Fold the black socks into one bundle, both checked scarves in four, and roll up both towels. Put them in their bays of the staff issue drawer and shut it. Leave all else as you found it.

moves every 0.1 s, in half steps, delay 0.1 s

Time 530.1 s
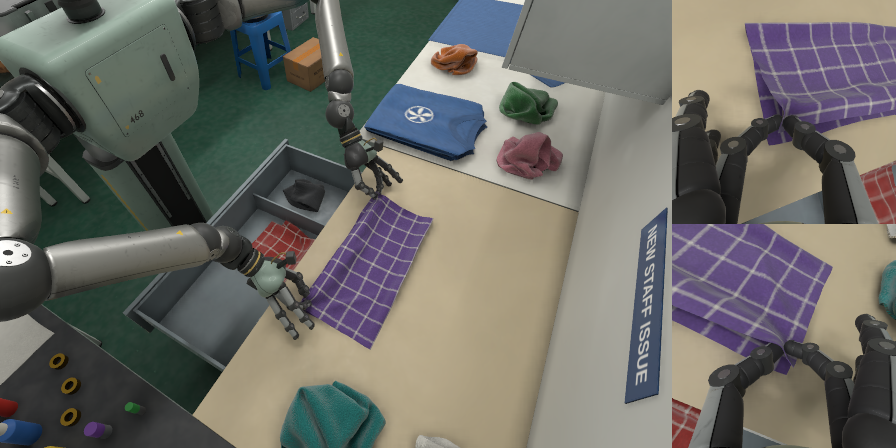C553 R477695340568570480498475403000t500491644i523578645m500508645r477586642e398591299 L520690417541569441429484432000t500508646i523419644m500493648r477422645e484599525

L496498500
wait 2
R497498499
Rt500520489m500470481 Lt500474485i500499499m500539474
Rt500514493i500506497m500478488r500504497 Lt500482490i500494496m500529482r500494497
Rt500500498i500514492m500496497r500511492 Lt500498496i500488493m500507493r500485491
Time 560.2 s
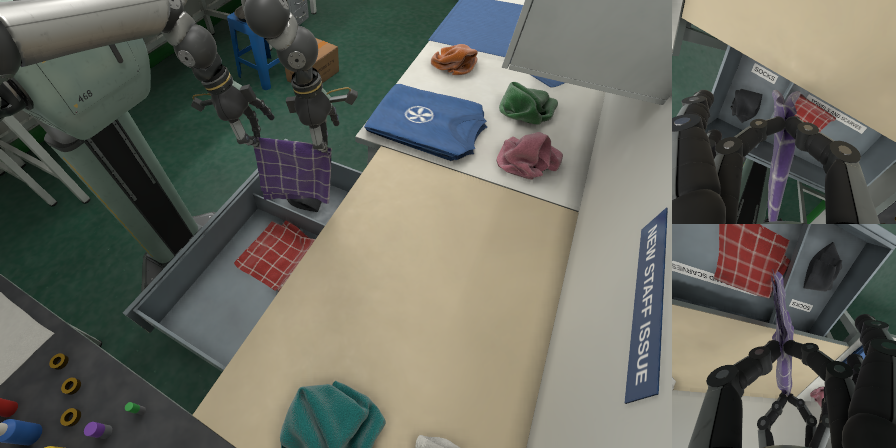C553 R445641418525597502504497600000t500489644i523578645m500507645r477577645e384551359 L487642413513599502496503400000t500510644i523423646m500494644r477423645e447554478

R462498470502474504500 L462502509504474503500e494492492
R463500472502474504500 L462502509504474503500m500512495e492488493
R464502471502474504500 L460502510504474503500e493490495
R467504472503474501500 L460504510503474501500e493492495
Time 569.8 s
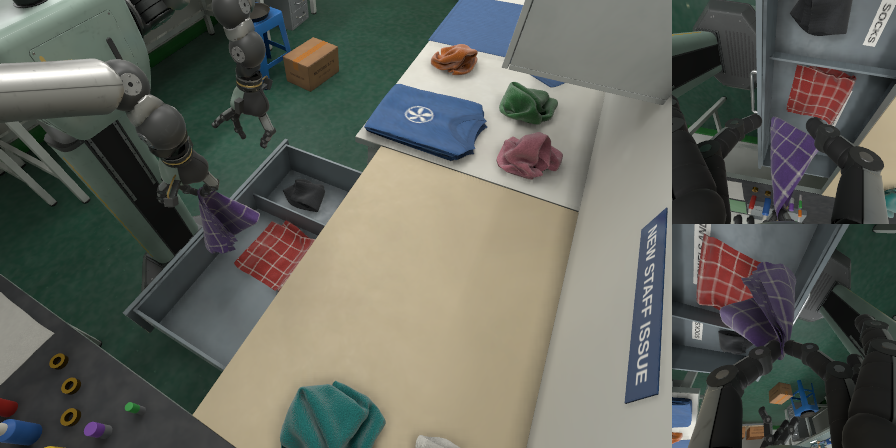C553 R416650385485596522401486495000t500489644i523578645m500507645r477577645e364552334 L439655435483598489589510456046t500533645i523398630m500469646r477397629e451561515

R508486498497470499500 L504498512482494505500i500499499
R508486498496470497500 L502498508482494505500
R508486498496470497500 L499500507482496505500
R505484497496470497500 L498500505481496503500
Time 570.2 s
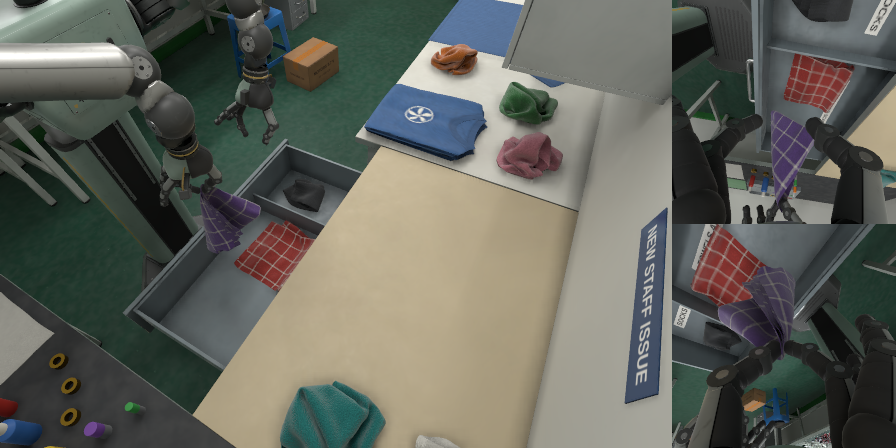C553 R419647384482597516405486473000t500489644i523578645m500507645r477577645e367548340 L440655438481595475591508459045t500532645i523399631m500470646r477397629e450567528

R505484497496470497500 L498500505481496503500e485524544
R507484496496470497500 L498500501482496505500
R508486498496470500500 L497500499482494505500
R507486496496470500500 L497502499482494505500
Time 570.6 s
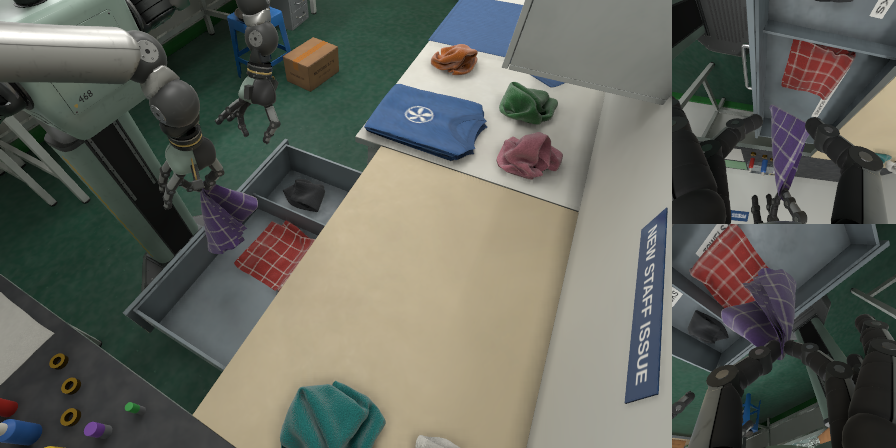C553 R420644384480598509413487452000t500489644i523578645m500507645r477577645e369543346 L440655438479590462592505460045t500532645i523399630m500470646r477397629e446573539

R505486497496470497500 L500502500481496503500
R505486497496468497500 L499502498480496504500
R505484497496470497500e505478536 L498502496482496505500
R507484496497470499500e503480535 L500504496482494505500
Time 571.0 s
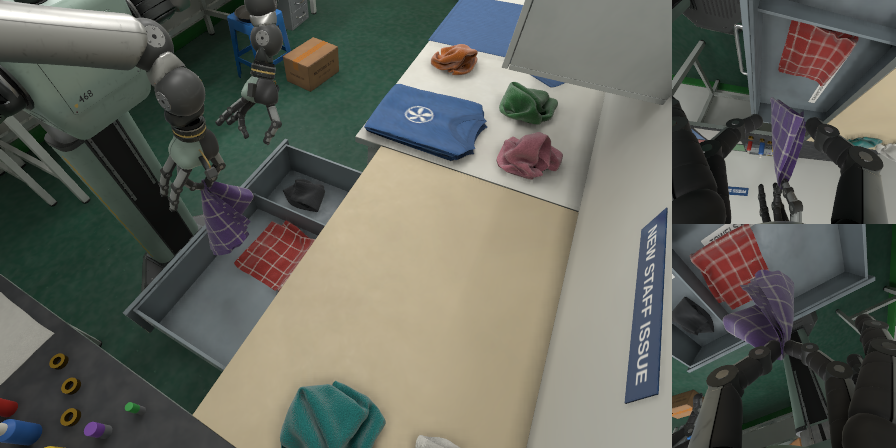C553 R423641383480598502427486434000t500489644i523578645m500507645r477577645e370539353 L440655438477583449593503463045t500532645i523398630m500470646r477397629e443580548

R507486496496470497500e503482532 L499504494482494505500
R505486497496470497500 L498504492481496503500
R505484497496470497500 L499504489481496503500
R505486497497470499500t500509496 L497506490482494505500
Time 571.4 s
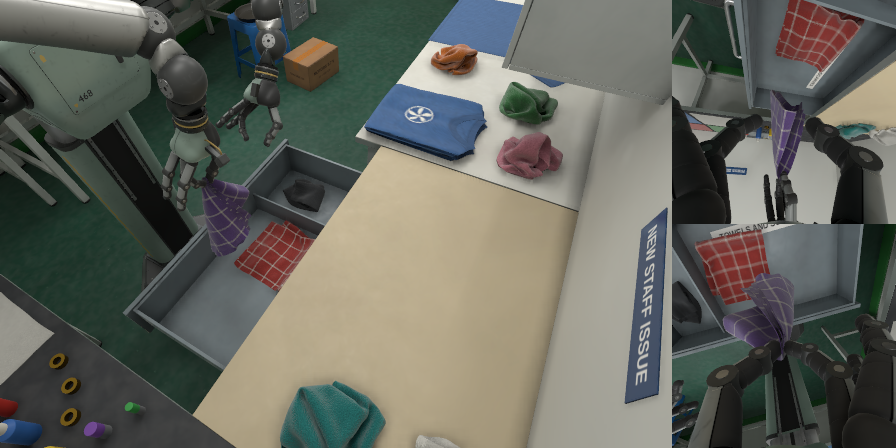C553 R425638382482598495443485419000t500489644i523578645m500507645r477577645e370535360 L441656436477574437594501466045t500532645i523398630m500470646r477397629e439585554

R507486496497470499500 L496506488482494505500
R506486494496470497500 L495506487481496503500
R504484495496470497500 L496508484481496503500
R504486498496472497500 L496506484482496505500
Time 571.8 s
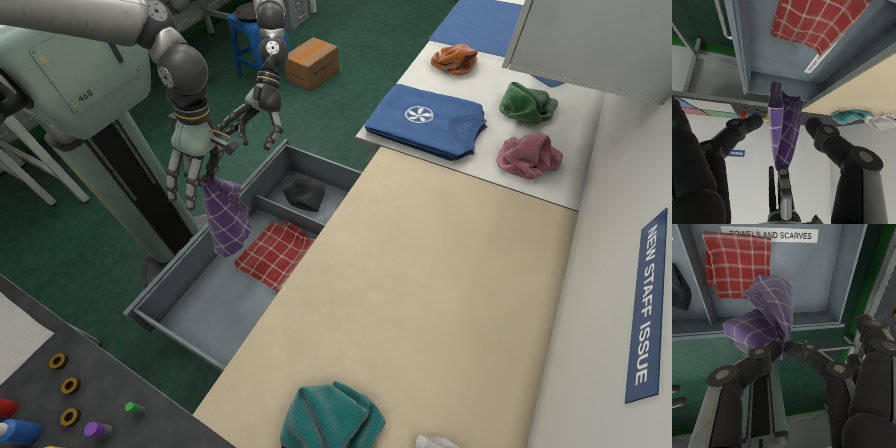C553 R427635381485598489463484408000t500489644i523578645m500507645r477577645e370531365 L441658434477564427595500470045t500532645i523398630m500470646r477397629e436590557

R502492499497482499500 L496502488488496504500
R499496498
hold
hold
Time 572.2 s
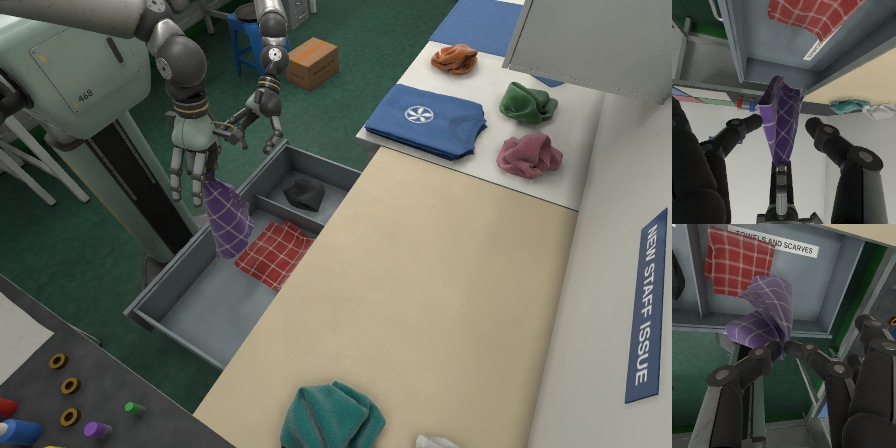C553 R428633381487598485476482405000t500489644i523578645m500507645r477577645e369530368 L441659431477557421596500472045t500532645i523398630m500470646r477397629e436592558

hold
hold
hold
hold
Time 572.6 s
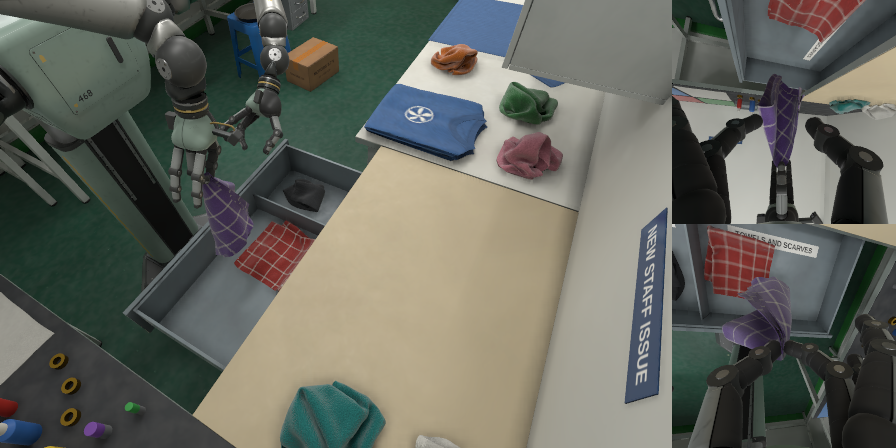C553 R428633381487598485476482405000t500489644i523578645m500507645r477577645e369530368 L441659431477557421596500472045t500532645i523398630m500470646r477397629e436592558

hold
hold
hold
hold
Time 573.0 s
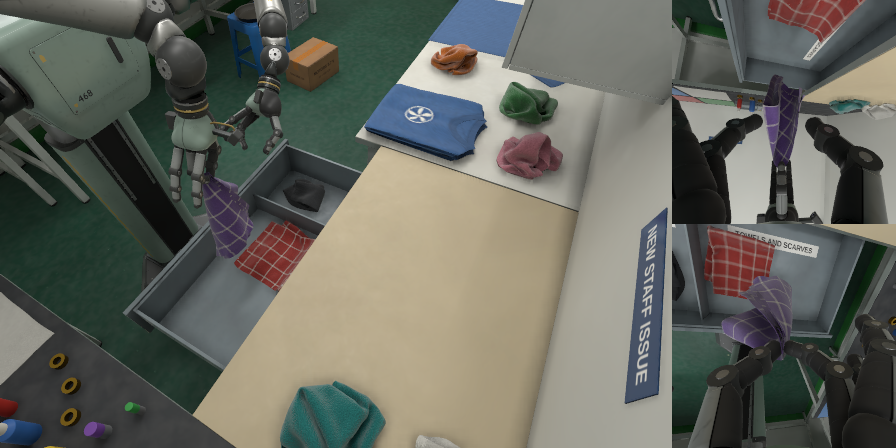C553 R428633381487598485476482405000t500489644i523578645m500507645r477577645e369530368 L441659431477557421596500472045t500532645i523398630m500470646r477397629e436592558

hold
hold
hold
hold
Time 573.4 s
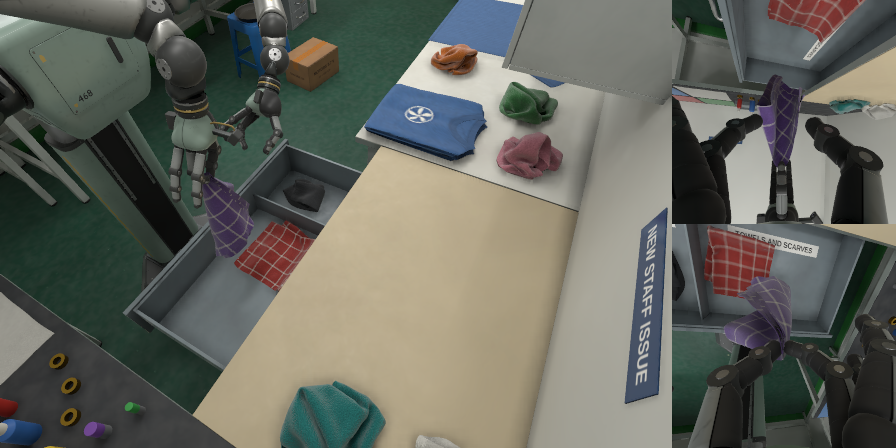C553 R428633381487598485476482405000t500489644i523578645m500507645r477577645e369530368 L441659431477557421596500472045t500532645i523398630m500470646r477397629e436592558

hold
L481500481500498500500
L464500462500494500500
L459498456502492499500
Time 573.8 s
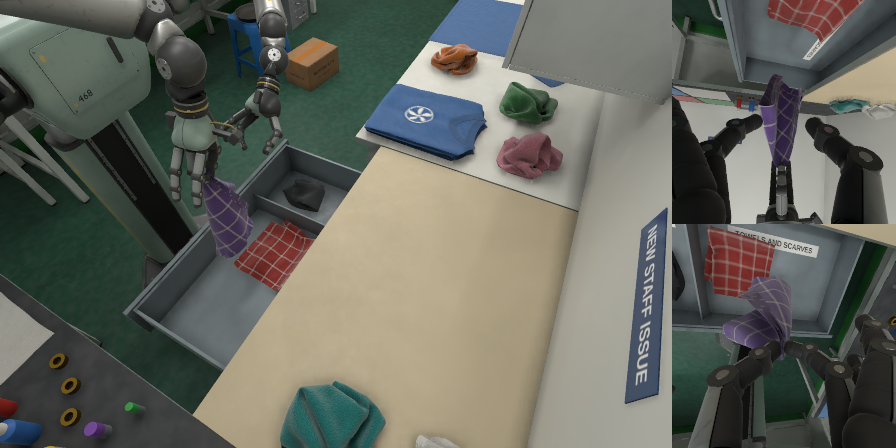C553 R428633381487598485476482405000t500489644i523578645m500507645r477577645e369530368 L439659430477557421596500473045t500532645i523398630m500470646r477397629e437592557

L462498459501492497500e527494465
L466498461499494498500e527494465
L467498463500494500500e528496463
L471500466500492500500e526500464
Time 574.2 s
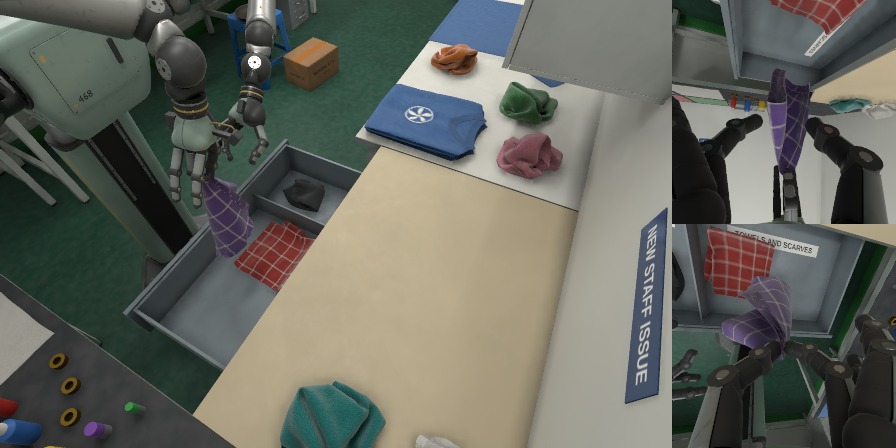C553 R428633381487598485476482405000t500489644i523578645m500507645r477577645e369530368 L431659421482557420598500478045t500532645i523398630m500470646r477397629e443591550

L473500467500492500500e525500462
L477500469500492500500e523500463
L481500472500494500500e522498464
L482500474499496498500
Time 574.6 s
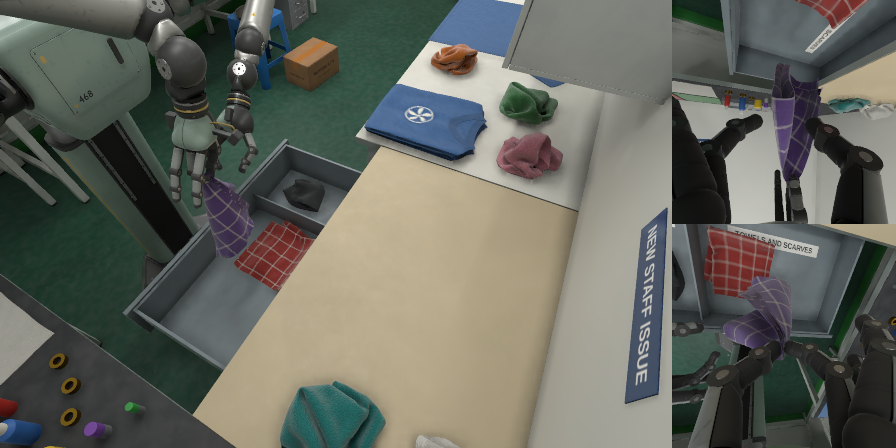C553 R428633381487598485476482405000t500489644i523578645m500507645r477577645e369530368 L426659414487558419599500484045t500532645i523398630m500470646r477397629e448591542

L485502476
L488506477500500500500
L490508476
L491512475
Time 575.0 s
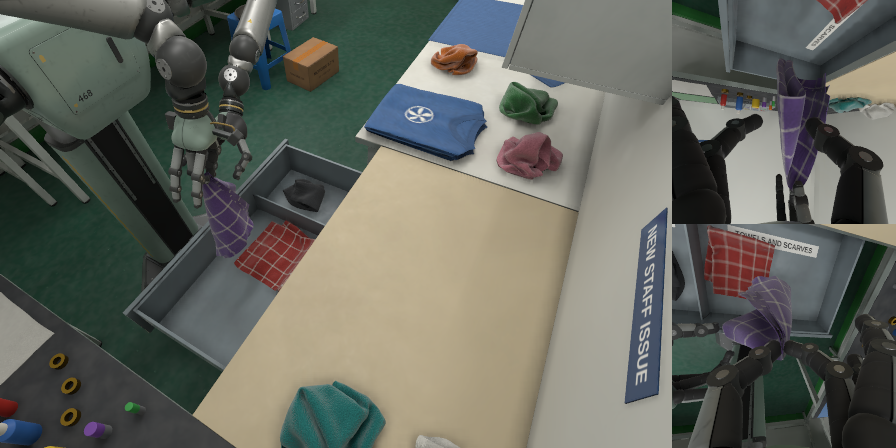C553 R428633381487598485476482405000t500489644i523578645m500507645r477577645e369530368 L423660408488557419599500486045t500532645i523398630m500470646r477397629e452591535

L494514476
L496516480
L498518483
L501518484
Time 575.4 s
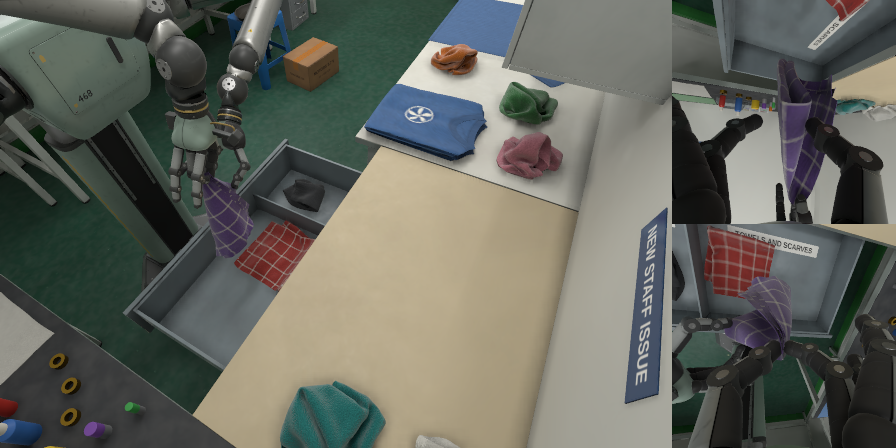C553 R428633381487598485476482405000t500489644i523578645m500507645r477577645e369529368 L422663403488557419599500485045t500532645i523398630m500470646r477397629e454593529

L503516485
L502512490
hold
hold
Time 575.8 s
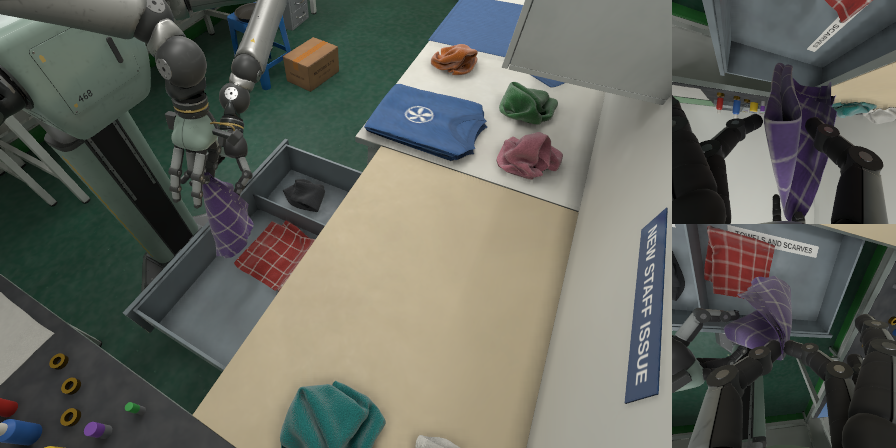C553 R428633381487598485476482405000t500489644i523578645m500507645r477577645e369529368 L423667400488557419599500485045t500532645i523398630m500470646r477397629e456596525

hold
hold
hold
hold
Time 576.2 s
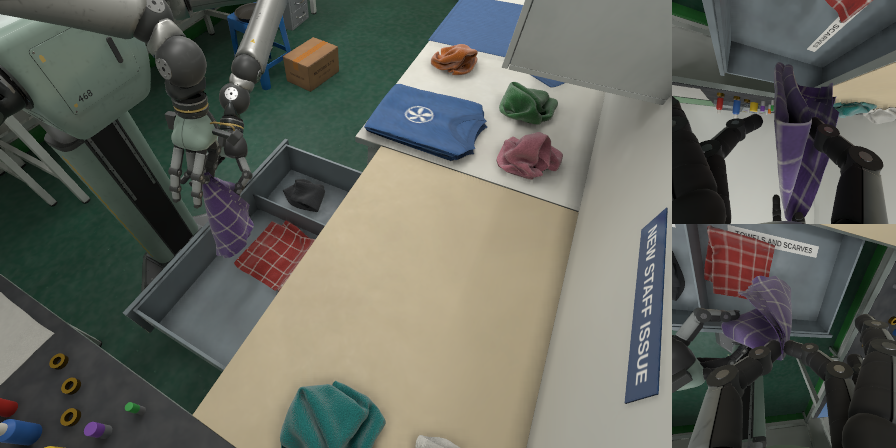C553 R428633381487598485476482405000t500489644i523578645m500507645r477577645e369529368 L423667400488557419599500485045t500532645i523398630m500470646r477397629e456596525

hold
hold
hold
hold
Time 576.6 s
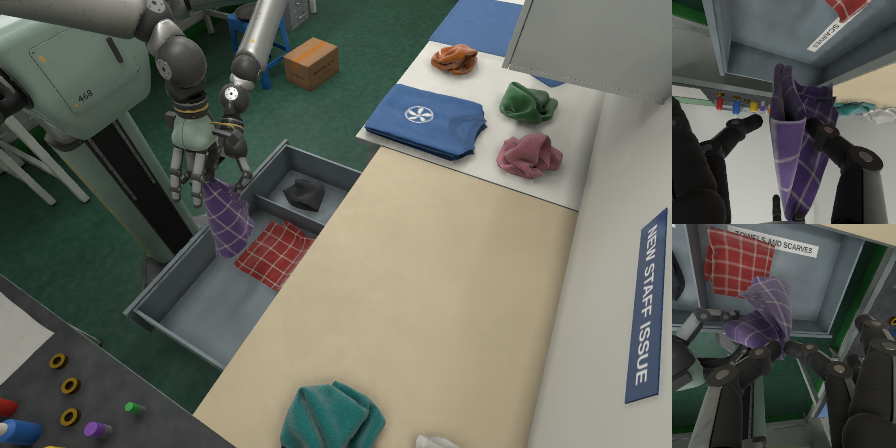C553 R428633381487598485476482405000t500489644i523578645m500507645r477577645e369529368 L423667400488557419599500486045t500532645i523398630m500470646r477397629e456596525

hold
hold
hold
hold
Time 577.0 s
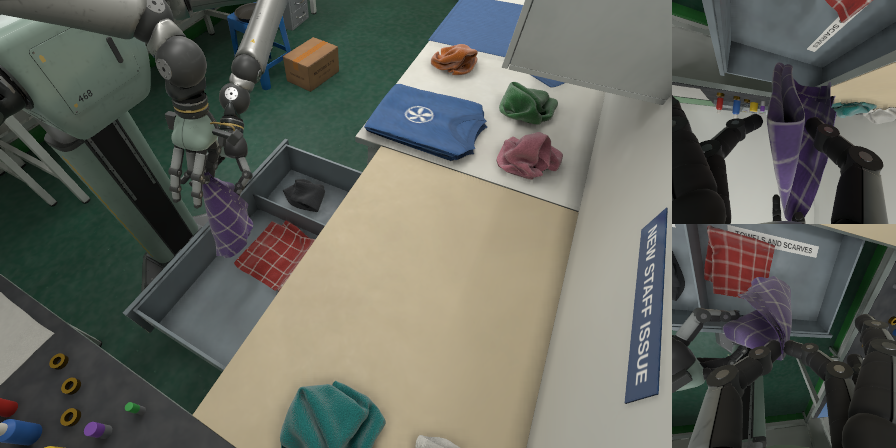C553 R428633381487598485476482405000t500489644i523578645m500507645r477577645e369529368 L423667400488557419599500486045t500532645i523398630m500470646r477397629e456596525

hold
hold
hold
hold
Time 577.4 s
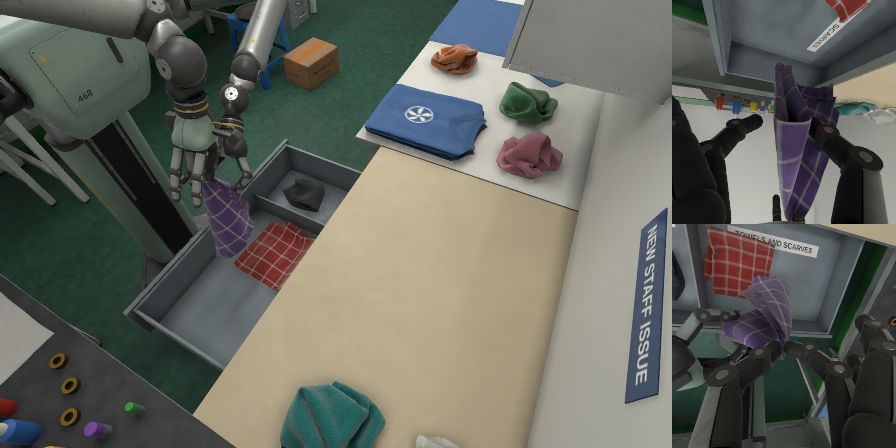C553 R428633381487598485476482405000t500489644i523578645m500507645r477577645e369529368 L423667400488557419599500486045t500532645i523398630m500470646r477397629e456596525

hold
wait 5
Lt500499500i500499499m500501500
Lt500495500m500504500
Lm500505500
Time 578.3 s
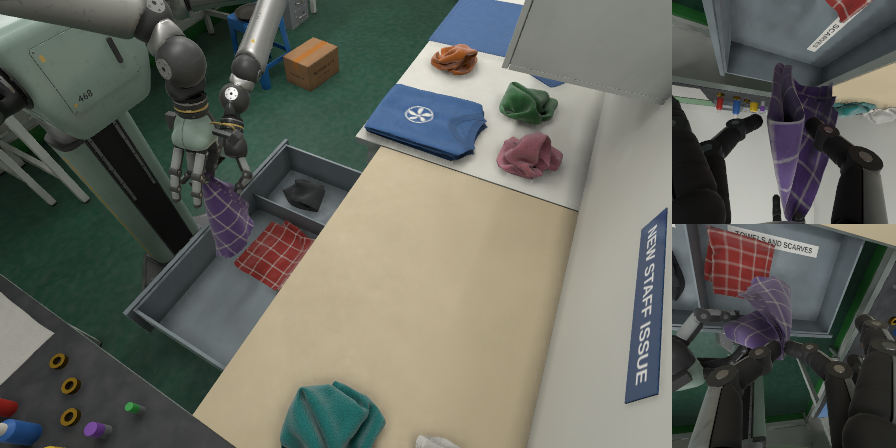C553 R428633381487598485476482405000t500489644i523578645m500507645r477577645e369529368 L423667400488557419599500486045t500532645i523399630m500470646r477397629e456596525

Lt500495500
Lt500495500m500504500
Lt500495500m500504500
Lt500495500m500504500
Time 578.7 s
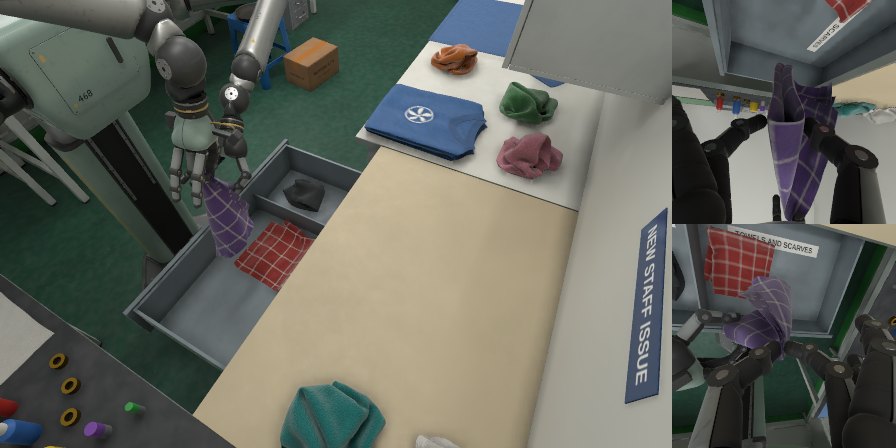C553 R428633381487598485476482405000t500489644i523578645m500507645r477577645e369529368 L423667400488557419599500486034t500527645i523399631m500475646r477397629e456596525

Lt500495500m500504500
Lt500495500m500504500
Lt500495500m500504500
Lt500495500m500504500
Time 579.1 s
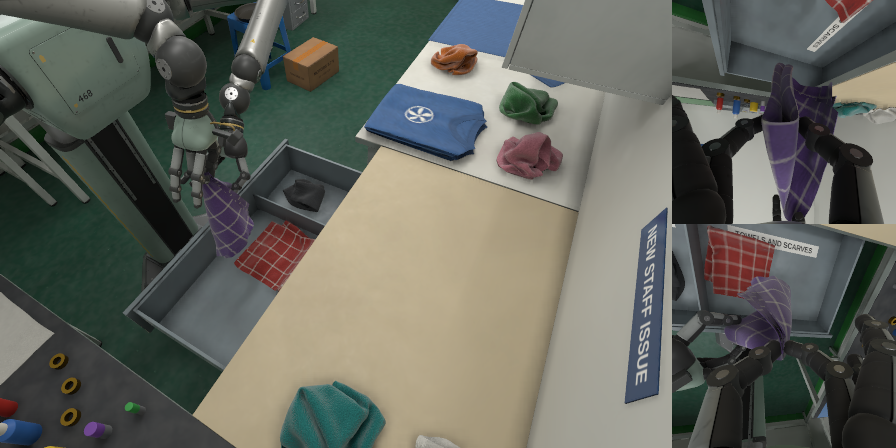C553 R428633381487598485476482405000t500489644i523578645m500507645r477577645e369529368 L423667400488557419599500486024t500521645i523399631m500479646r477397629e456596525

Lt500496500m500504500
Lt500496500m500504500
Lt500496500m500504500
Lt500496500m500504500
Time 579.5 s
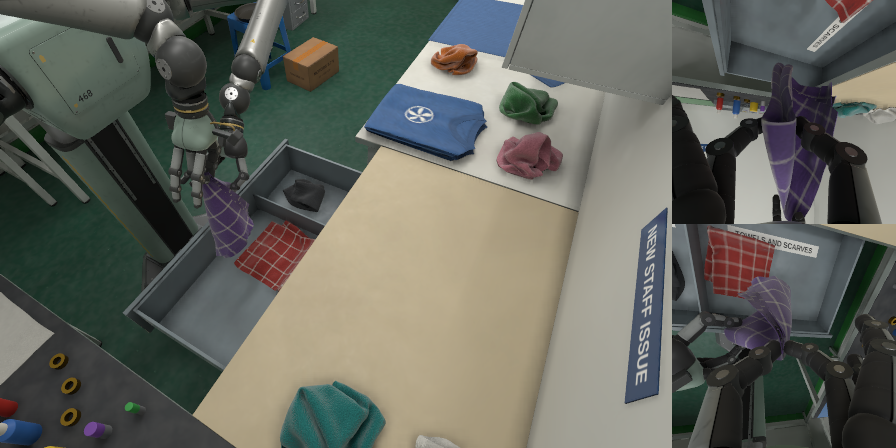C553 R428633381487598485476482405000t500489644i523578645m500507645r477577645e369529368 L423667400488557419599500486015t500517645i523399631m500484646r477397629e456596525

Lt500496500m500504500
Lt500496500m500504500
Lt500496500m500504500
Lt500496500m500504500
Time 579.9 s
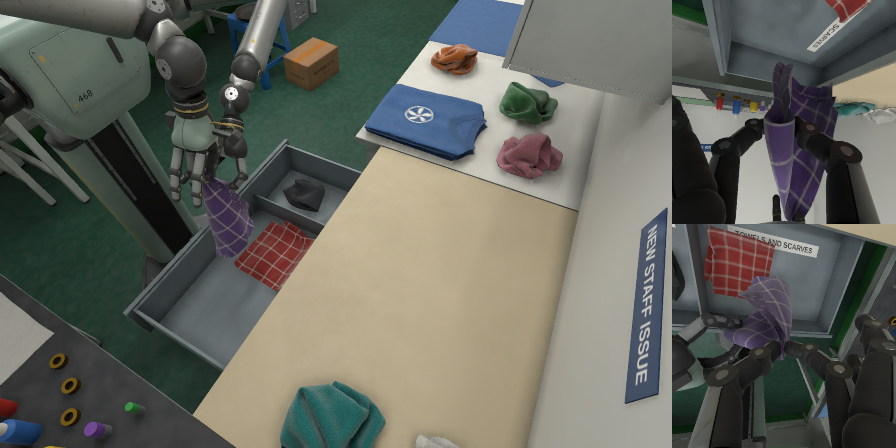C553 R428633381487598485476482405000t500489644i523578645m500507645r477577645e369529368 L423667400488557419599500486006t500512645i523399631m500488646r477397629e456596525

Lt500496500m500505500
Lt500496500m500505500
Lt500495500m500505500
Lt500494499m500507499
Lt500495499m500505499
Lt500489495i500499499m500516492r500502502
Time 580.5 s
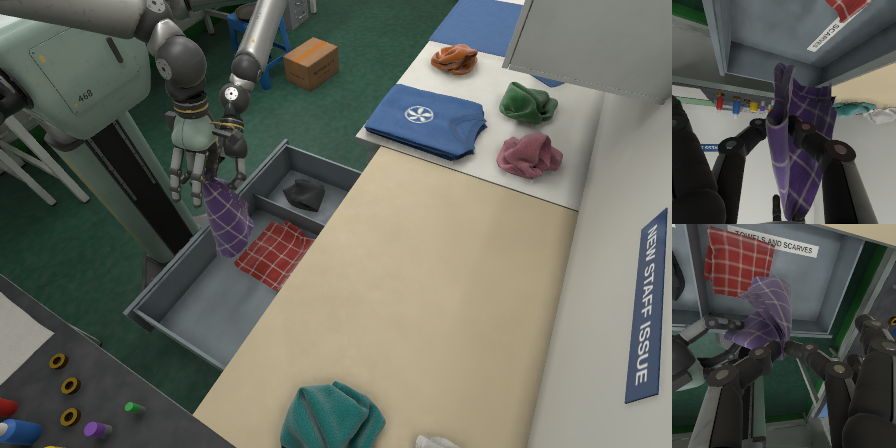C553 R428633381487598485476482405000t500489644i523578645m500507645r477577645e369529368 L423667400488557419599500486000t500509646i523399631m500491648r477397629e456596525

Lt500481490i500502502m500529483r500505504
Lt500474484i500505504m500539474r500506505
Li500507506r500506505
Li500507506r500506505
Li500507505r500507505
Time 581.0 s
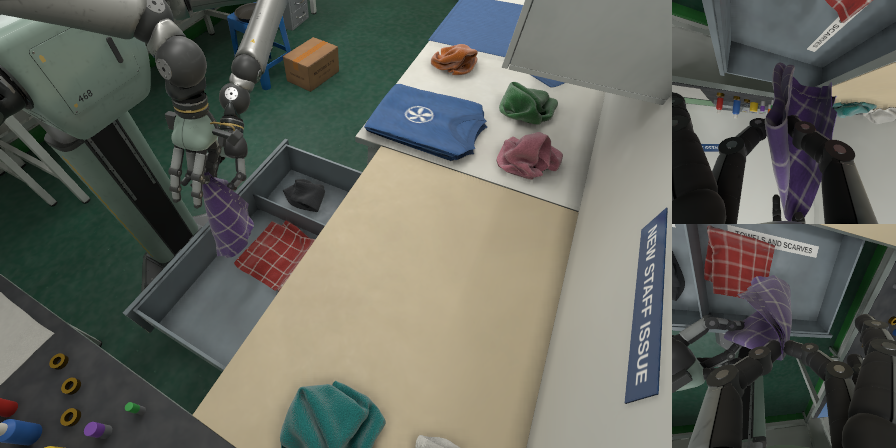C553 R428633381487598485476482405000t500489644i523578645m500507645r477577645e369529368 L423667400488557419599500486000t500508646i523404635m500491648r477403634e456596525

Lr500507505
Lr500507504
Lr500507504
Lr500507504
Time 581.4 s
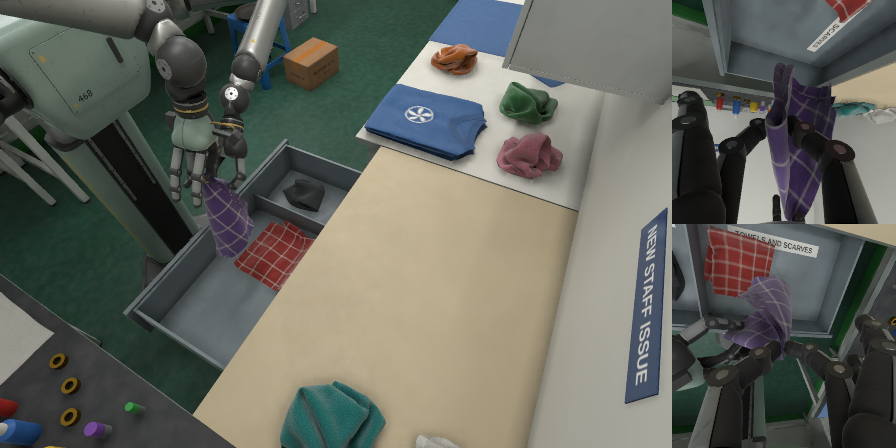C553 R428633381487598485476482405000t500489644i523578645m500507645r477577645e369529368 L423667400488557419599500485000t500508646i523413642m500491648r477411639e456596525

L500498500r500507504
Li500497498r500506503
hold
L497500499r500503501
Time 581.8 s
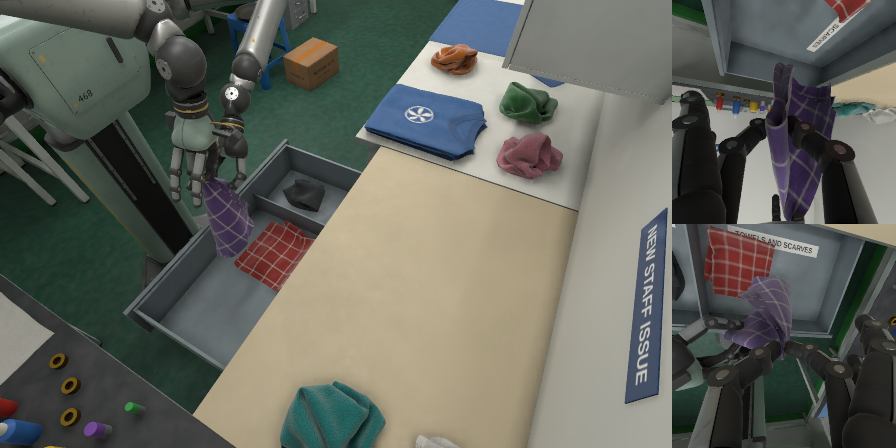C553 R428633381487598485476482405000t500489644i523578645m500507645r477577645e369529368 L424667400488557419599500485000t500508646i523414642m500491648r477419644e456596525

Lr500502501
R496500500502506499500 L498498501502502499500
R494502501503516501500 L500494504506504499500
R491504500503524501500 L502492508511504499500
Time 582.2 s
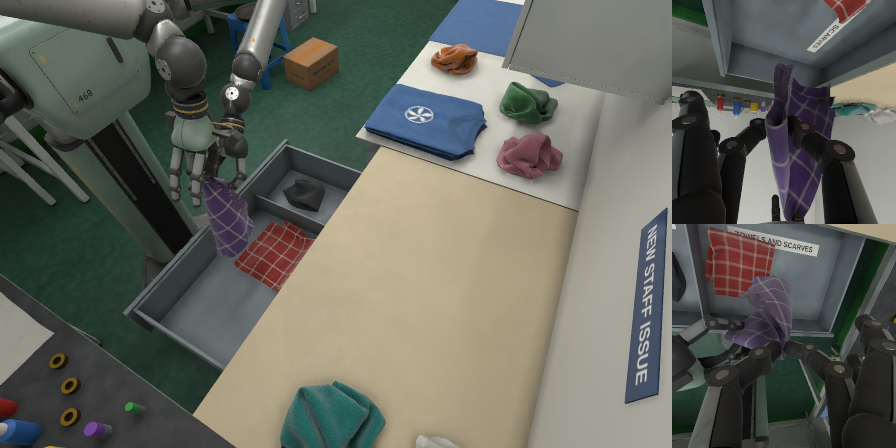C553 R428634381486598486472483405000t500489644i523578645m500507645r477577645e369530367 L424667401487558420599500484000t500508646i523414642m500491648r477422645e456596525

R489504501503526501500 L503494510512506498500e502468487
R488504502503526501500 L501494511512506498500
R489504501505526502500 L503492510512506498500
R489506501505524502500 L503492510512506498500
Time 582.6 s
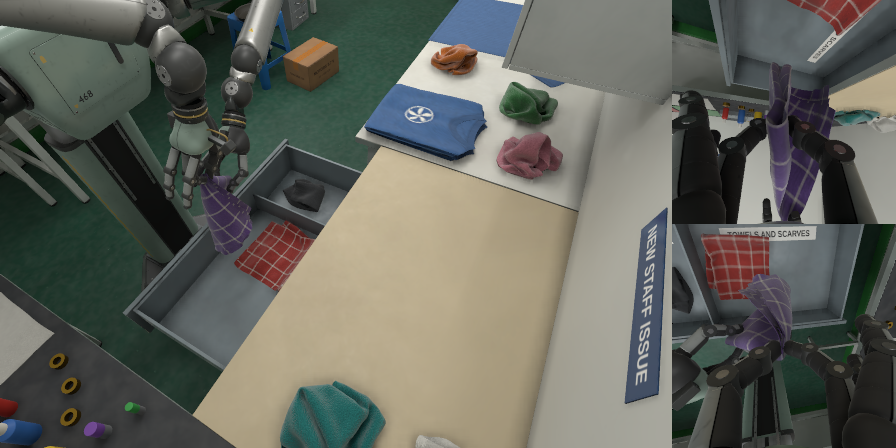C553 R426635382483598491455484412000t500489644i523578645m500507645r477577645e369532364 L424666403485565426598500480000t500508646i523414642m500491648r477422645e456590524

R489506501503524501500 L503494510512506498500
R489506501503526501500 L503494510512506498500
R489506501503528501500 L504492512512506498500
R489508501503526501500 L503492510512506498500
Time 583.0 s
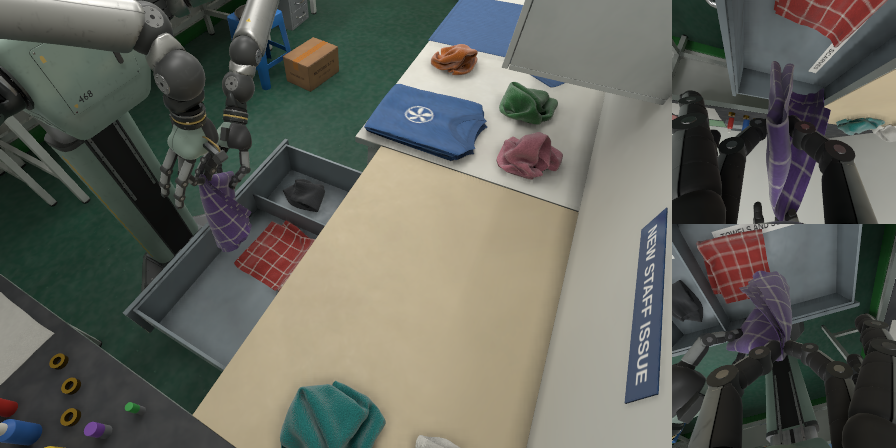C553 R424636382481598497439486422000t500489644i523578645m500507645r477577645e369535359 L426665406483572433597501476000t500508646i523414642m500491648r477422645e456584522

R488510502503526501500 L503494510512506498500
R488508502503526501500 L503496510513506500500
R488508502504526503500 L503494510515506499500
R489508501505526502500 L503494510512508498500
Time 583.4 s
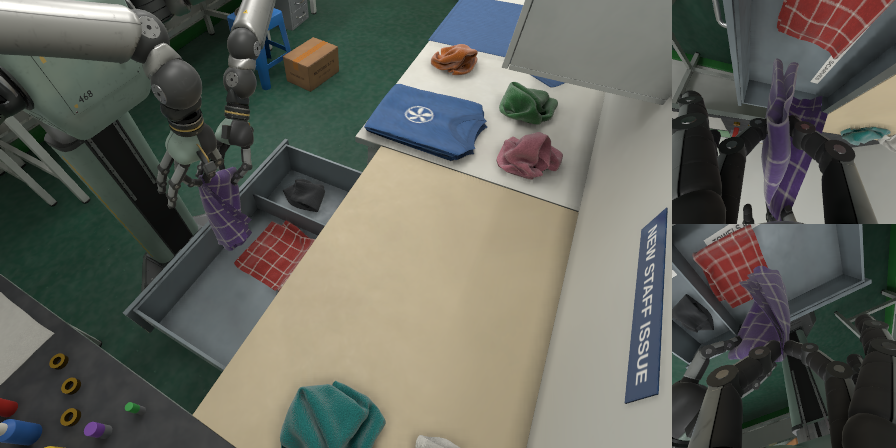C553 R422639383480598503425486436000t500489644i523578645m500507645r477577645e369538353 L427664408480578441596503472000t500508646i523413642m500491648r477422645e456580520

R490510503504526500500 L503494510512506498500
R488510504503526501500 L503494510512506498500
R488510502503526501500 L505494509512506498500
R490510503503526501500 L503496510512506498500
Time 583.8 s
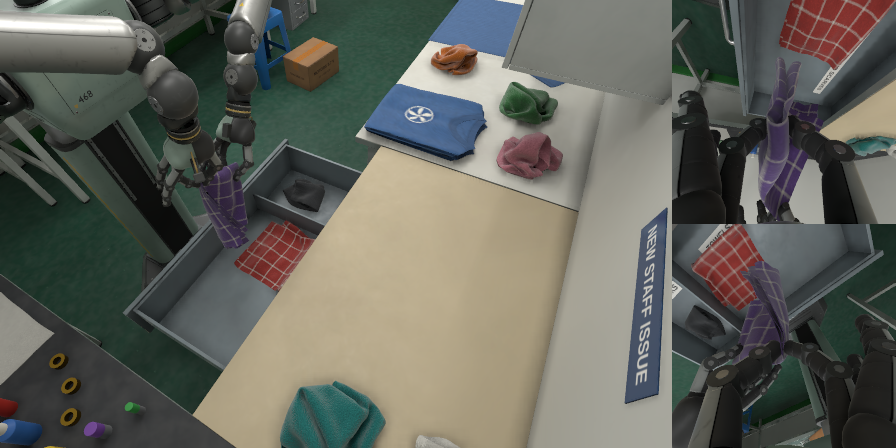C553 R420641384480598509414487451000t500489644i523578645m500507645r477577645e368542347 L428663410479584450594504467000t500508646i523413642m500491648r477422645e456575517

R490512503503526501500 L503494510512506498500
R488512504503526501500e492514477 L503496510512506498500
R488512504505526502500 L503496510512506498500
R488510504504526500500 L503496510512506498500
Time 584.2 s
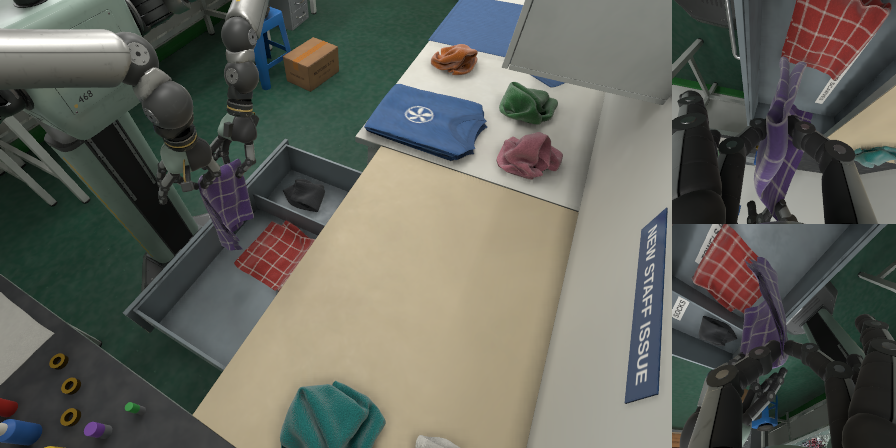C553 R418644385482597515406487469000t500489644i523578645m500507645r477577645e366545342 L429663413478588459593506464000t500508646i523413642m500491648r477422645e455571513

R488512504503526501500 L503496510512506498500e496478475
R488512504503526501500 L502496508512506498500
R490512503503526501500 L503498510512506498500
R490512503503526501500 L502498508512508498500
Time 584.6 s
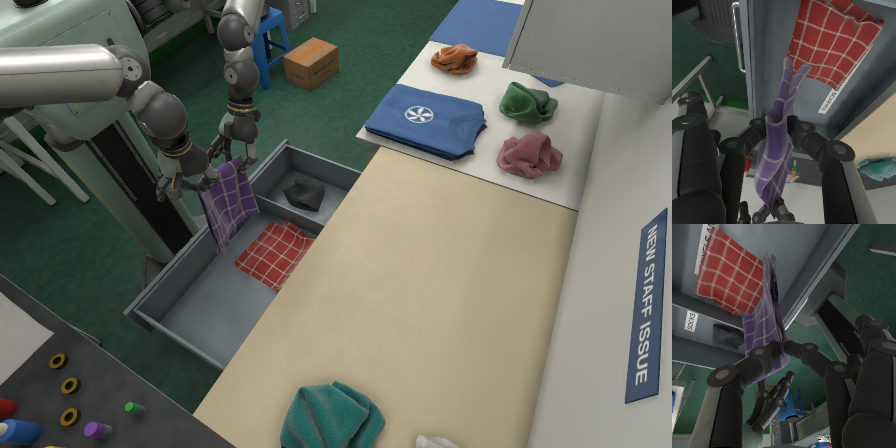C553 R417647386485597520402487488000t500489644i523578645m500507645r477577645e364549336 L430662415477592468591508460000t500508646i523413642m500491648r477422645e455567508

R491514505503526501500 L504496507512506498500
R489514506505526502500 L502496508512506498500
R489514506504526500500 L503498510512506498500
R489514506503526501500 L502498508511506499500
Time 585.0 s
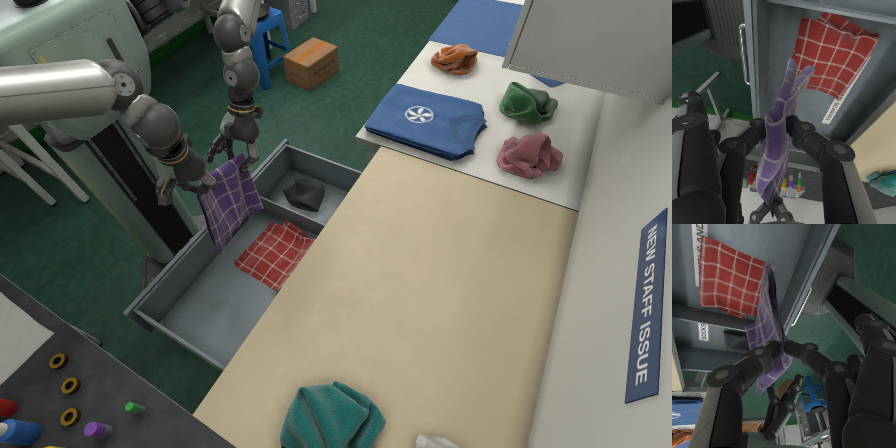C553 R415650387488596526401486508000t500489644i523578645m500507645r477577645e361554331 L431662417477595478589511457000t500508646i523413642m500491648r477422645e454563503

R489514506503526501500 L500498509511506499500
R489514506503526501500 L503500510512506498500
R491514505503526501500 L503500510512506498500
R490514507504526500500e490518485 L501500506512506498500
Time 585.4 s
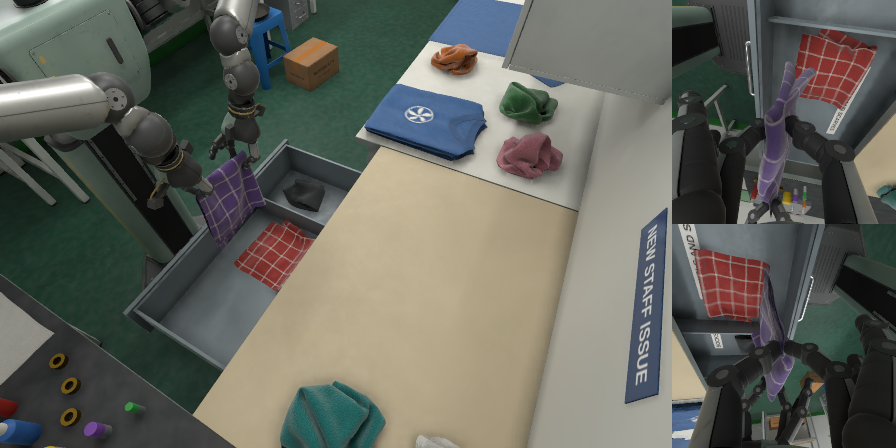C553 R413653388493595529405485527000t500489644i523578645m500507645r477577645e358559326 L432662419478597487587514454000t500508646i523413641m500491648r477422645e453561498

R490514507504526500500e488516486 L502500508512506498500
R491512505503520501500 L499500507511506499500
R495506503501510502500
hold
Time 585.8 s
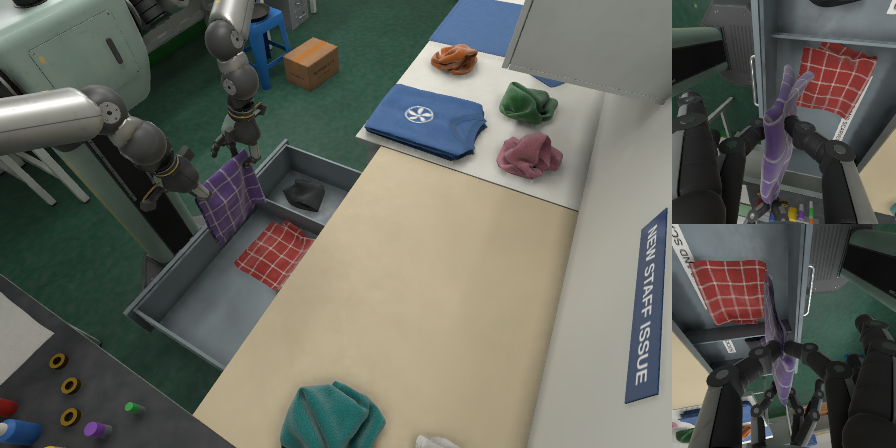C553 R412656389497595532411483542000t500489644i523578645m500507645r477577645e356562323 L433663420478598496586517451000t500508646i523413641m500491648r477422645e452559492

R499498503500500500500
hold
hold
hold
